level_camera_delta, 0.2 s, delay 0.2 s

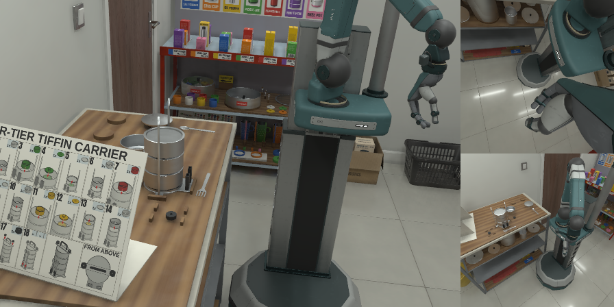R 587 486 1249, 31 77 -56, -36 64 68, 21, tips 15 29 125, 21 65 126, 4 65 125. Base. Camera 1620, 3 45 90, 100 -6 0

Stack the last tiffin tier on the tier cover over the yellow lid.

R500500499500500500501t500500500i500500500m500500500 B485500500
